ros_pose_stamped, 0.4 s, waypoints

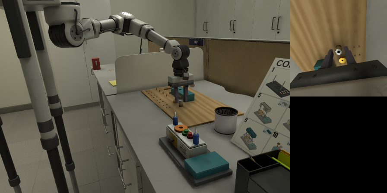R 697 -73 43, 0 0 -100, -100 0 0, 35. Base. Camera 263 -887 382, 28 90 -32, 94 -32 -7
pose: {position: {x: 0.6969, y: -0.0735, z: 0.0433}, orientation: {x: 0.706, y: -0.708, z: 0.001, w: 0.002}}
gripper: {position: 0.0353}
base: {forward: 0.0000, left: 0.0000, turn_left: 0.000}

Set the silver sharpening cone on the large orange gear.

pose: {position: {x: 0.6968, y: -0.0735, z: 0.0393}, orientation: {x: 0.707, y: -0.708, z: 0.002, w: 0.001}}
gripper: {position: 0.0173}
base: {forward: -0.0001, left: 0.0001, turn_left: 0.000}
